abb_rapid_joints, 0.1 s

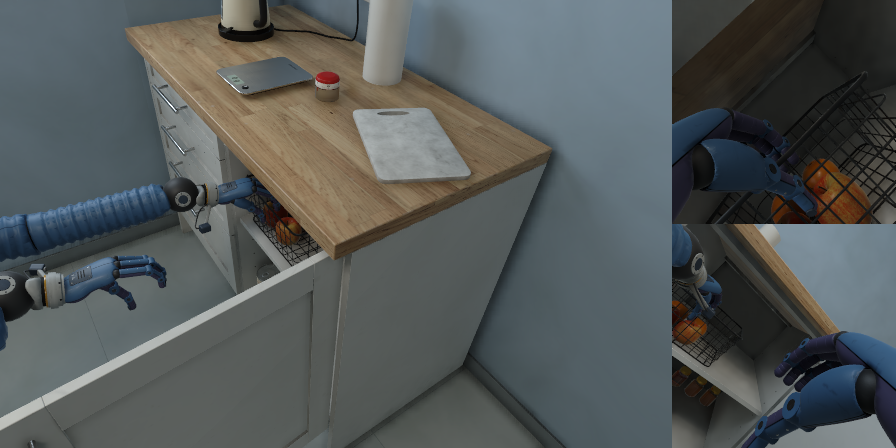R joints 30 -10 -90 89 -42 -60 73, 404 497 186, 52 38 -77, 62 46 64, 75, tips 15 -4 143, 23 86 142, 6 86 142, -10 87 137. L joints -6 23 37 85 41 -16 -19, 554 873 122, 55 33 -76, -65 -39 -65, 37, tips 15 -17 144, 23 -68 142, 6 -68 142, -10 -69 137. Torso joints 385. Camera 863 -65 940, -10 75 -66, 98 17 5
T_ROB_R: MoveAbsJ [29.6,-9.6,-89.5,89.0,-41.8,-60.4,73.1], vmax, fine, tool0;
T_ROB_R: g_MoveTo 75.1;
T_ROB_R: Set_thumb [15.1,-3.9,142.5];
T_ROB_R: Set_index [22.9,86.1,142.3];
T_ROB_R: Set_middle [5.9,86.3,142.1];
T_ROB_R: Set_ring [-10.4,86.8,137.4];
T_ROB_L: MoveAbsJ [-5.9,23.4,37.4,84.6,41.3,-16.3,-19.0], vmax, fine, tool0;
T_ROB_L: g_MoveTo 36.5;
T_ROB_L: Set_thumb [15.2,-16.6,144.4];
T_ROB_L: Set_index [22.9,-68.3,142.2];
T_ROB_L: Set_middle [5.7,-68.0,141.8];
T_ROB_L: Set_ring [-10.3,-69.1,137.5];
Set_torso [384.6];

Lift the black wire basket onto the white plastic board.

T_ROB_R: Set_thumb [15.2,-4.2,142.1];
T_ROB_R: Set_index [22.9,86.8,142.2];
T_ROB_R: Set_middle [6.4,86.4,142.1];
T_ROB_R: Set_ring [-10.4,86.7,137.4];
T_ROB_L: MoveAbsJ [-6.1,23.8,36.4,83.2,42.1,-14.7,-19.3], vmax, fine, tool0;
T_ROB_L: g_MoveTo 27.5;
T_ROB_L: Set_thumb [15.2,-21.6,144.4];
T_ROB_L: Set_index [22.9,-63.3,142.2];
T_ROB_L: Set_middle [5.7,-63.0,141.8];
T_ROB_L: Set_ring [-10.3,-64.1,137.5];
